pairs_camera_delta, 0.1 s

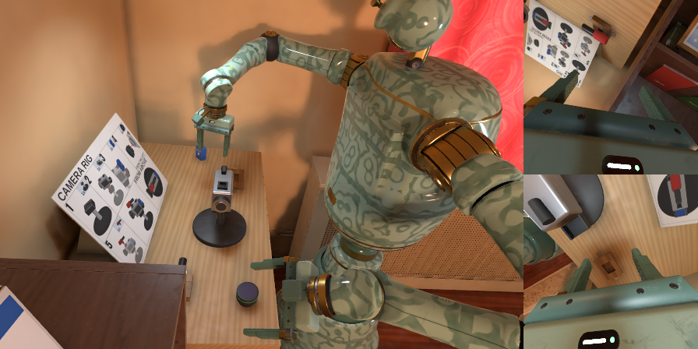R -155 -79 1020, -13 82 56, -96 -24 13, 72. L -13 235 612, -88 20 44, -9 83 -55, 110. Base. Camera 734, 13 -81 -57

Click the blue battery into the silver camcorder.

R: position x=-19 y=-15 z=+51 rotation rx=-0.6 ry=+5.3 rz=+3.7 grip=-2 | L: position x=+0 y=+0 z=+0 | base forward=+0 left=+0 turn_left=+0.0
